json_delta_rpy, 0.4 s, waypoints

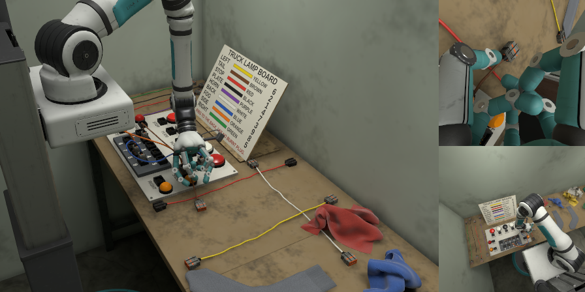R 354 -30 67, -19 -68 -71, -97 4 22, 28, tips 0 -35 146, 25 -8 108, -4 -5 133, -14 20 147, 20 7 93. Base. Camera -124 -1027 894, 41 73 -54, 87 -49 1

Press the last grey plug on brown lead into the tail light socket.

{"arm": {"position": {"x": -6.2, "y": -23.7, "z": -12.8}, "rotation": {"roll": -2.1, "pitch": 0.5, "yaw": 1.2}, "thumb": {"thumb_x": 0.0, "thumb_y": -0.1, "thumb_z": 0.0}, "index": {"index_x": 0.3, "index_y": 0.3, "index_z": 0.9}, "middle": {"middle_x": 0.0, "middle_y": -0.1, "middle_z": 0.0}, "ring": {"ring_x": 0.1, "ring_y": -0.2, "ring_z": -0.1}, "little": {"little_x": -0.6, "little_y": -0.2, "little_z": 1.0}}, "base": {"forward": 0.0, "left": -0.1, "turn_left": 0.0}}
